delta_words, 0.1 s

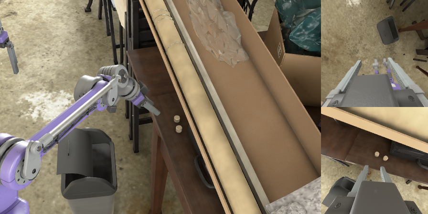R 30 933 900, 52 80 29, 48 0 -88, 36. L -467 830 954, 0 100 0, 98 0 -18, 80. Camera 1855, 4 72 70, 100 -6 0

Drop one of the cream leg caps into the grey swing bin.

R right 22 down 21 away 18 tipaway 2 cw 7 tipright 5 L right 0
